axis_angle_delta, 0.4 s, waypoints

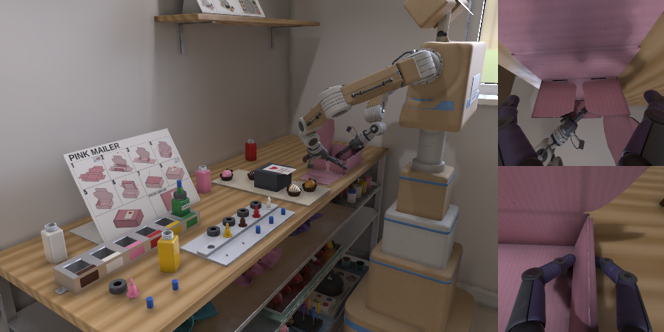R 438 -97 27, 76 1 -65, 2 -100 0, 18, tips 0 -16 144, 0 19 146. L 401 149 43, 0 -71 -70, 100 1 0, 126, tips 0 96 131, 0 -97 132. Base. Camera -286 1677 578, 56 -77 -31, -81 -58 -1

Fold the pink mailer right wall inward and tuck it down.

right position: 0.5 -0.7 0.2; rotation: 0.16 -0.81 -0.56 0.1; gripper: 0.0; thumb: 0.0 0.5 -0.1; index: 0.0 -0.9 -0.3
left position: -0.1 -1.3 -0.4; thumb: 0.0 0.6 -0.5; index: 0.0 -0.6 -0.4
base: 0.0 0.0 0.0
